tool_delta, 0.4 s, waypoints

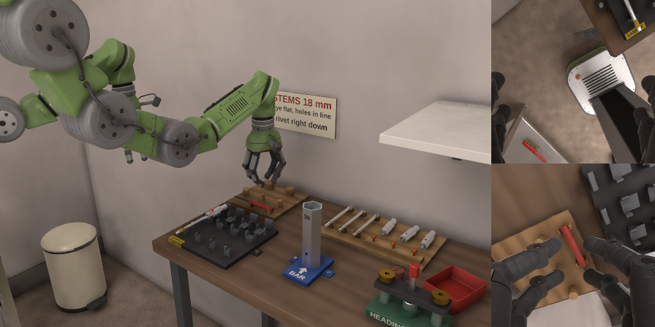R 34 477 1079, 1 100 5, -90 3 -43, 20, tips 18 -18 147, 18 18 147, -18 18 147, -18 -17 147. L -313 388 1098, 9 99 -5, 23 -7 -97, 126, tips 18 74 147, 18 -74 147, -18 -74 147, -18 74 147. Base. Camera 603, -1 37 93, 100 4 0

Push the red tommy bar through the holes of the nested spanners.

R470499550495505453499t500501500i500500500m500500500r500500500 L500500500
